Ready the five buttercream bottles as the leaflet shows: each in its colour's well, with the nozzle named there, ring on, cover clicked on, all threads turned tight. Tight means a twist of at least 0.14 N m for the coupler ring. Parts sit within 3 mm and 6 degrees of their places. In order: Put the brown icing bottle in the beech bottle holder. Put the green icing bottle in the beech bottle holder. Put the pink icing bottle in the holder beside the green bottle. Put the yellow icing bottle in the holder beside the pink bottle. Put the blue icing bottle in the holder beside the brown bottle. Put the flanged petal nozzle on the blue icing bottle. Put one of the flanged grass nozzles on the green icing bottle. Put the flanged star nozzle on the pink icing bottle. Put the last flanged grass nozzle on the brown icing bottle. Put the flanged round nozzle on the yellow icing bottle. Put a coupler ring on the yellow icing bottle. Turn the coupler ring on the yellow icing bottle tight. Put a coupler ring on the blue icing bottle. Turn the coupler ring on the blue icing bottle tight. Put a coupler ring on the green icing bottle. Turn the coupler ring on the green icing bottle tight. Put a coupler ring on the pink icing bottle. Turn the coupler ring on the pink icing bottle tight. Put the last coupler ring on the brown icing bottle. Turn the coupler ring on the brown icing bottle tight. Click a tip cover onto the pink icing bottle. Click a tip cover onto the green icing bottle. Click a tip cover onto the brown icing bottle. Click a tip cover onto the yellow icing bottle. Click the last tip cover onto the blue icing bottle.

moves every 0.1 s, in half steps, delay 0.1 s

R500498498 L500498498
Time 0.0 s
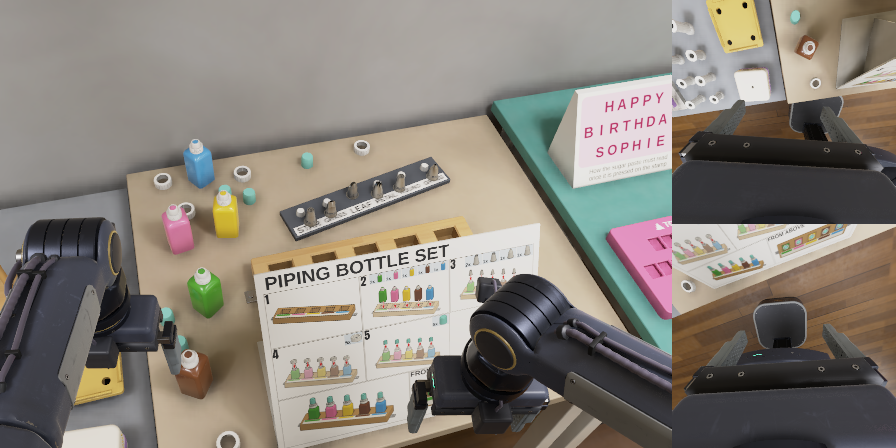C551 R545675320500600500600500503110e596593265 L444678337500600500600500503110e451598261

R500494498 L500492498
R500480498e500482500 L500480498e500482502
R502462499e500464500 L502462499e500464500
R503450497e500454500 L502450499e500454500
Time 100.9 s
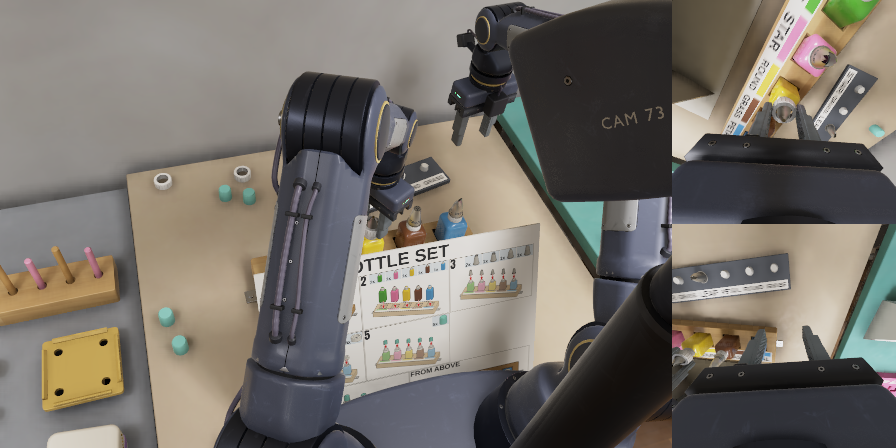C551 R572694462500600499589500545052e595604394 L526710419500600500430500571034e504600363

hold
hold
L498500499502546501500
L498500499502592501500e466508513
L498500499502614501500
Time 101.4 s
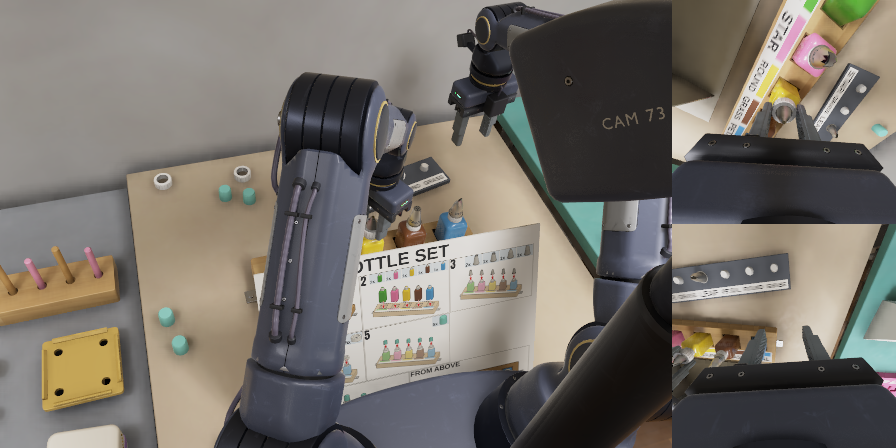C551 R572694462500600499589500545052e595604394 L526710419500600500446500584034e501601364

L496500498500616500500
L498500499500616500500
L498500499500618500500
L499500497500614500500e458518514
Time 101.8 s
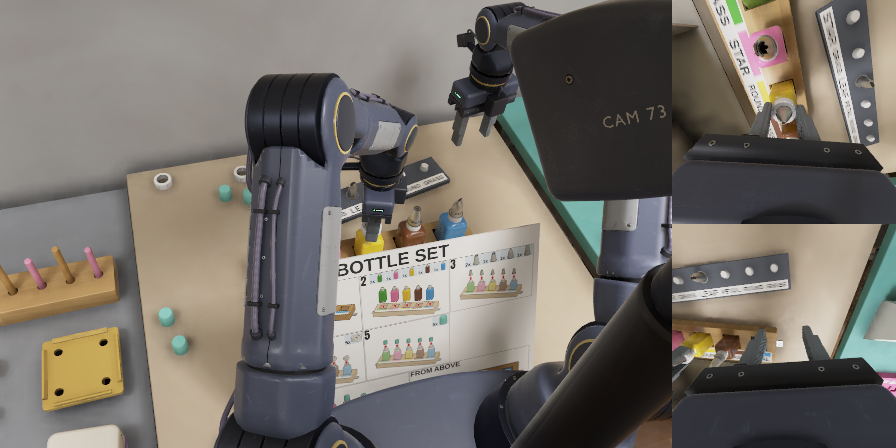C551 R572694462500600499589500545052e595604394 L526710419500600500525500597034e493603366

L499500497501618498500
L498500499501616498500
L498500499500616500500
L499500497500616500500
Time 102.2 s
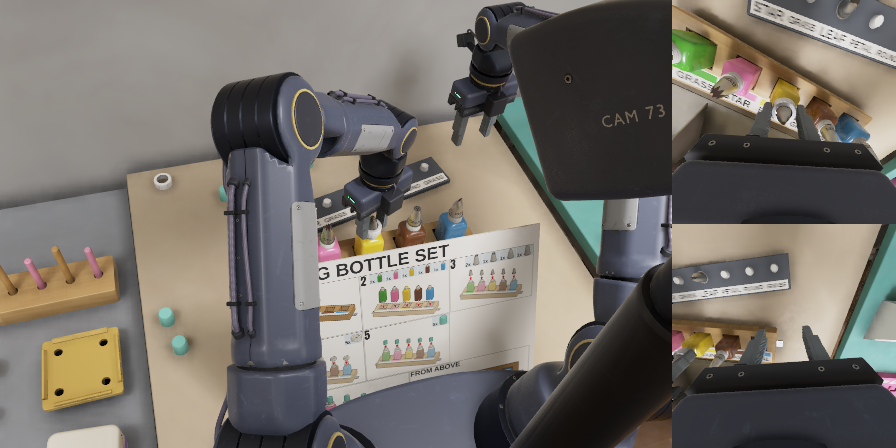C551 R572694462500600499589500545052e595604394 L525710419500600500589500546034e485607369

L499500497500616500500
L499500497500618500500e467526511
L498500499500616500500
L498500499500618500500
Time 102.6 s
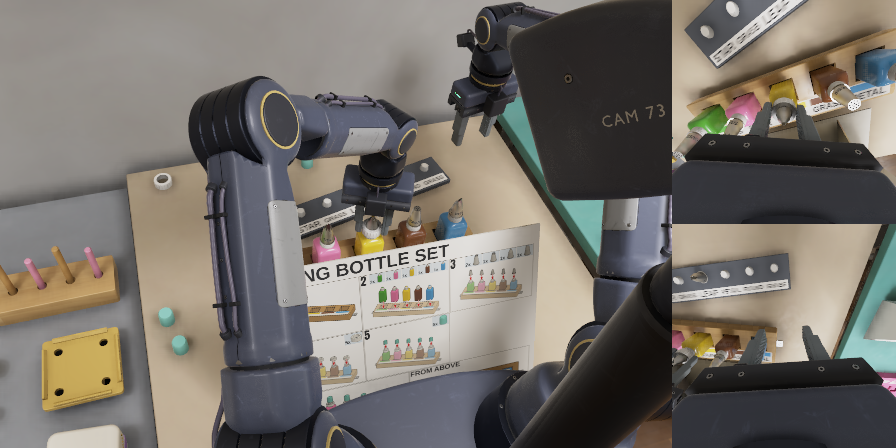C551 R572694462500600499589500545052e595604394 L526710419500600500594500466034e479611371

L498500499500618500500
L497500496502618501500e474528511
L497500496502618501500
L498500499502618501500
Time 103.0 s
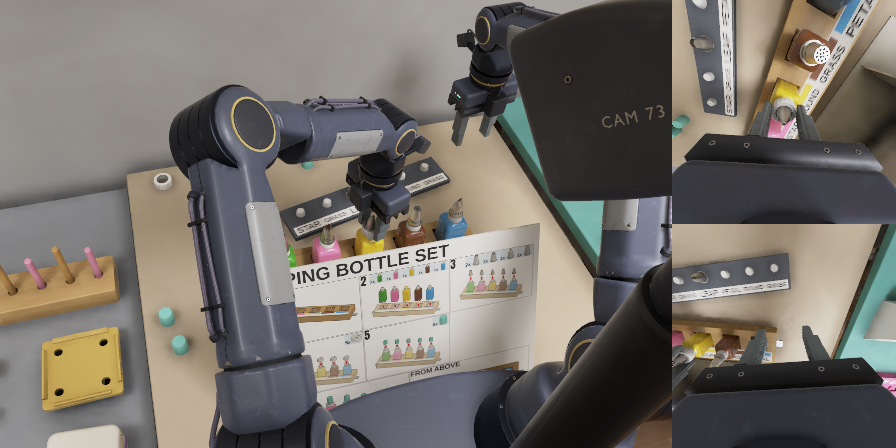C551 R572694462500600500589500545052e595604394 L526710419500600500537500407034e473616372

L498500499500616500500
L498500499500618500500
L499500497500618500500e480530507
L499500497502618501500
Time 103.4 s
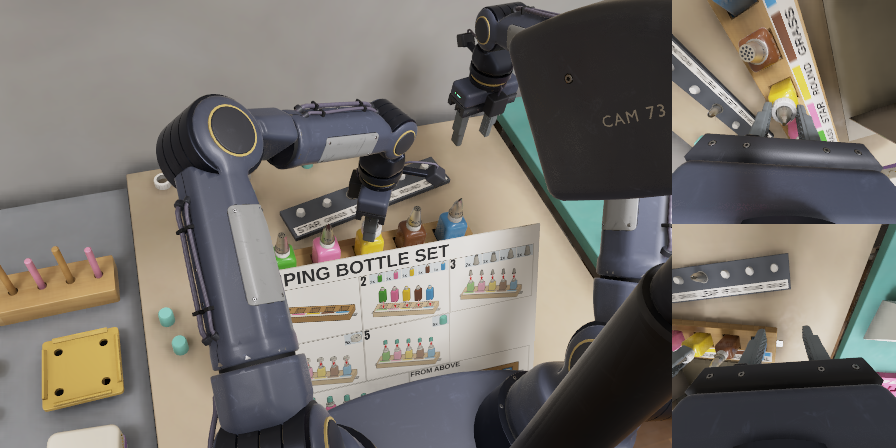C551 R572694462500600499589500545052e595604394 L525710419500600499456500410034e469621374

L499500497500616500500
L499500497500618500500
L499500497500610500510e487526507
L499500497500572500500
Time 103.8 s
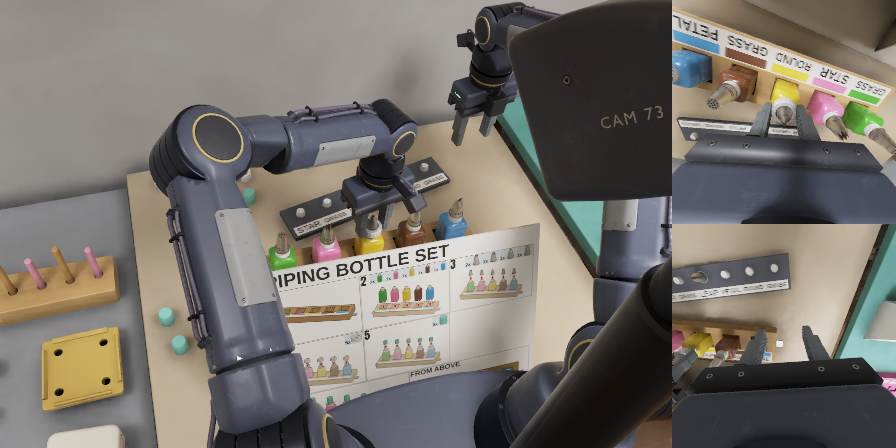C551 R572694462500600500589500545052e595604394 L526711419500600500402500480034e466626375

L497500496500530500500
hold
hold
L501498498
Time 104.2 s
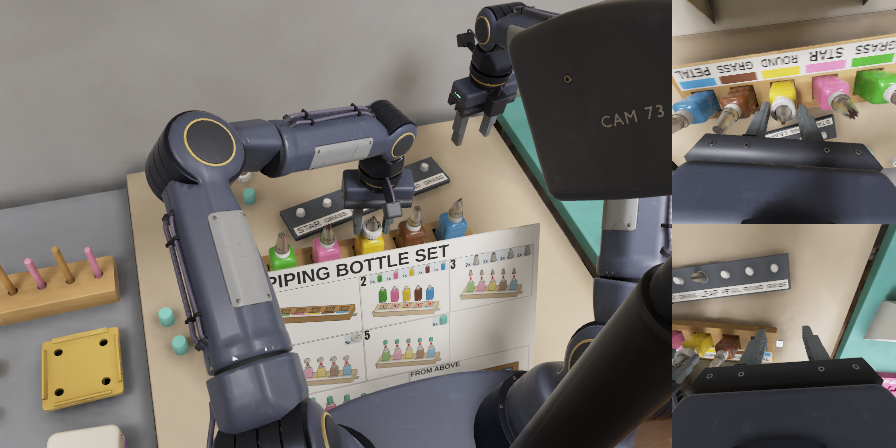C551 R572694462500600499589500545052e595604394 L525711419500600500400500493044e466627375

L501498498500492500500
L501498498500452500500
L499498497500410500500
L499498497500388500500e513482498
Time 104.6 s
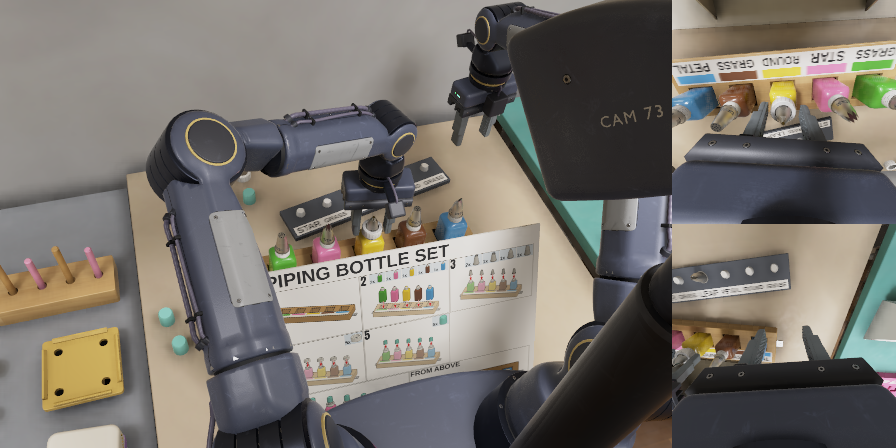C551 R572694462500600499589500545052e595604394 L526711419500600500404500471044e467625375

L499498497500384500500
L501498498500384500500
L499498497500382500500
L498498499500384500500e516482495
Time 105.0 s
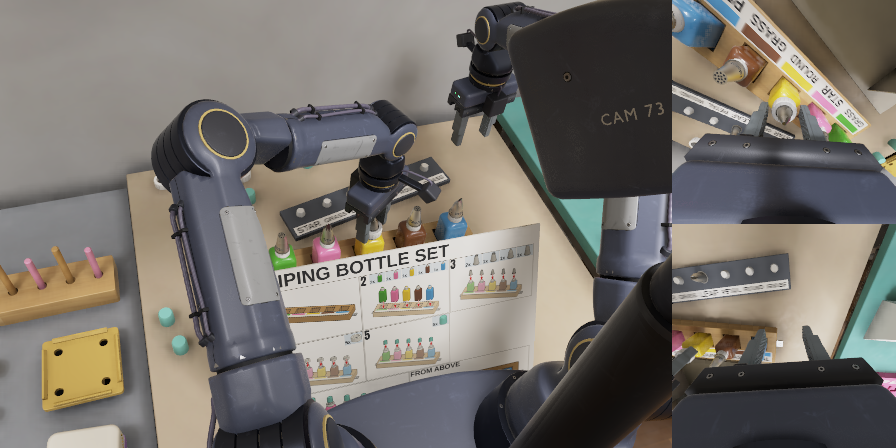C551 R572694462500600499589500545052e595604394 L526711419500600500465500406044e470620373

L499498497500382500500
L499498497500384500500
L499498497500386500500
L499500497500384500500e522484496
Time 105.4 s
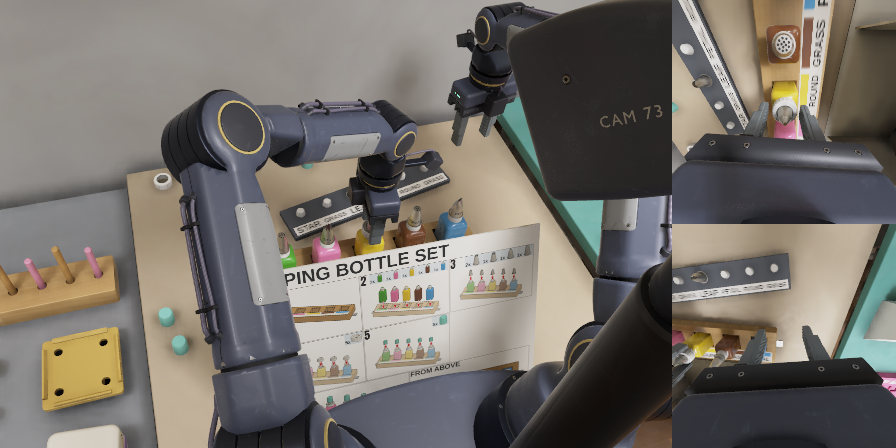C551 R572694462500600499589500545052e595604394 L526711419500600500546500411044e475615372

L500498500500382500500
L499498497500382500500
L499498497500384500500
L499498497500386500500
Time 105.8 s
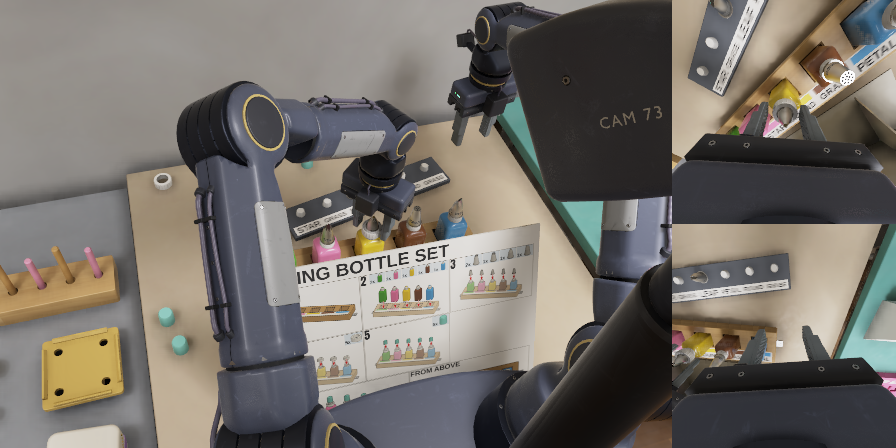C551 R572694462500600499589500545052e595604394 L526711419500600500594500465044e480610370

L498498499500384500500e526484494
L499498497500382500500
L499498497500382500500
L499498497500384500500
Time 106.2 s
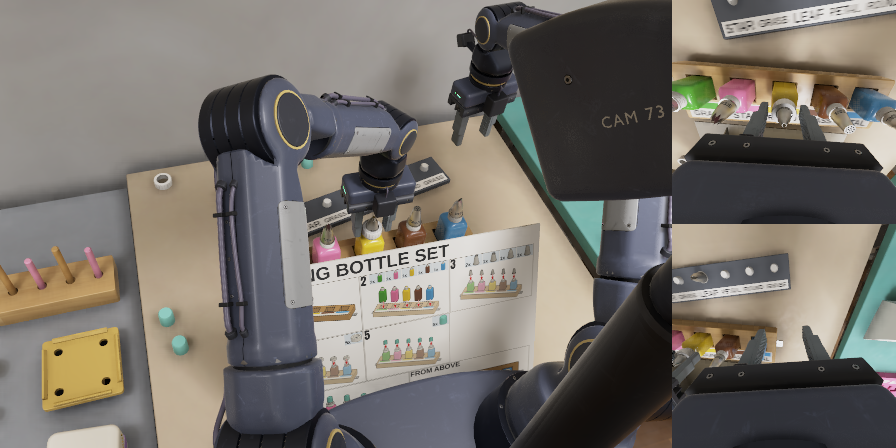C551 R572694462500600499589500545052e595604394 L525711419500600500589500545044e487606368

L499498497500382500500
L499498497500382500500e532488492
L501498498502384501500
L498500499502384501500
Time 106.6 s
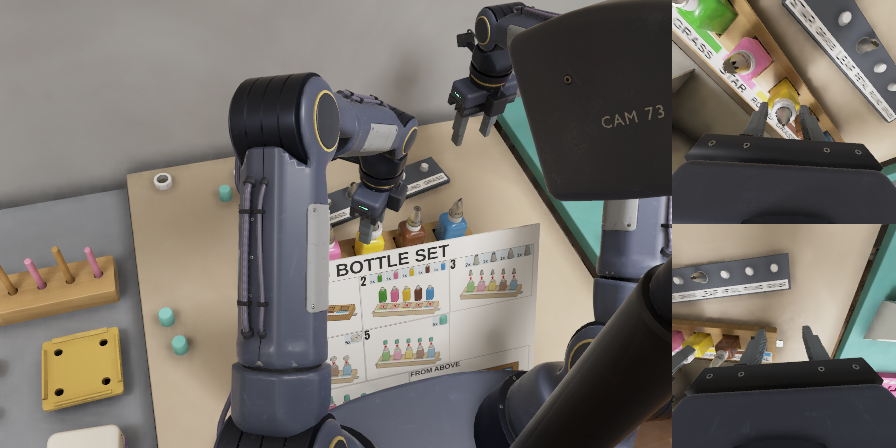C551 R572694462500600499589500545052e595604394 L526711419500600500516500599044e494603366

L499500497500382500500
L499498497500384500500
L499498497500390500500e532496492
L499498497500428500500
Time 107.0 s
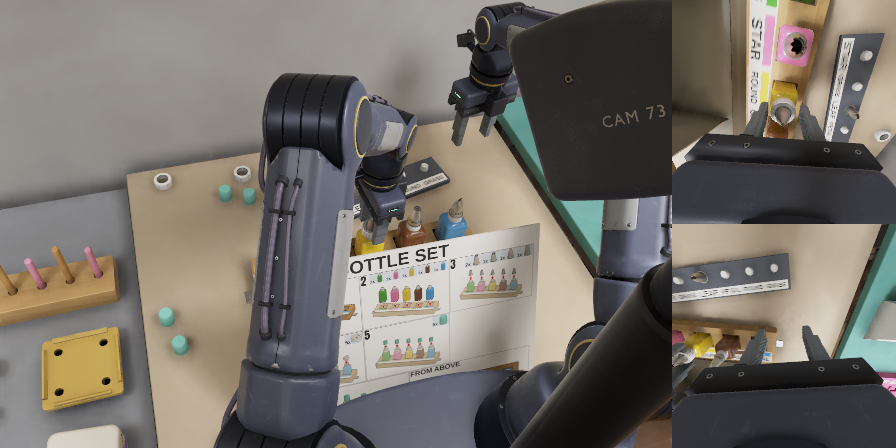C551 R572694462500600499589500545052e595604394 L526711419500600500446500584044e502601364

hold
hold
L499498497502500501460
L499498497502500501460
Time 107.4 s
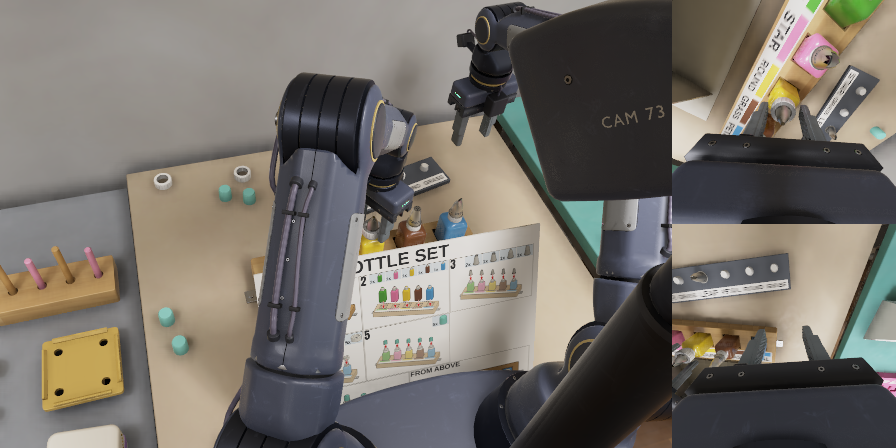C551 R572694462500600499589500545052e595604394 L526711419500600500429500571044e503601364

L498498499500500500460
L498498499500502500463
hold
hold
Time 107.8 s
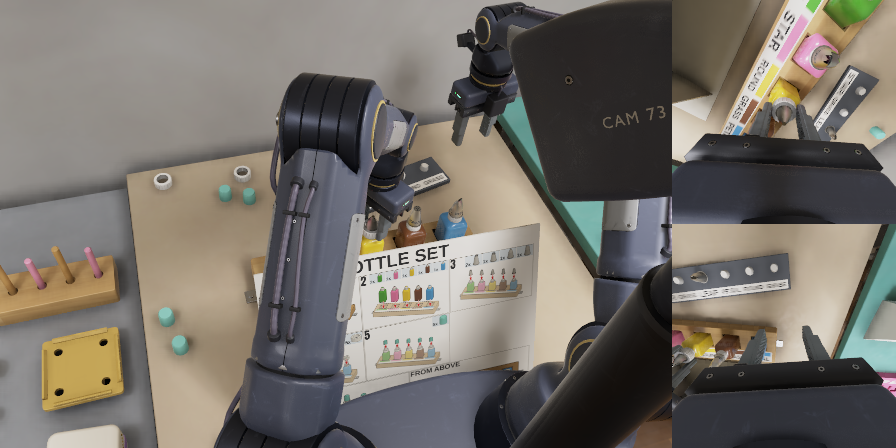C551 R572694462500600499589500545052e595604394 L526711419500600500430500571034e503601364

hold
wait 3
L497500496500546500500
L497500496500592500500
L497500496500614500500
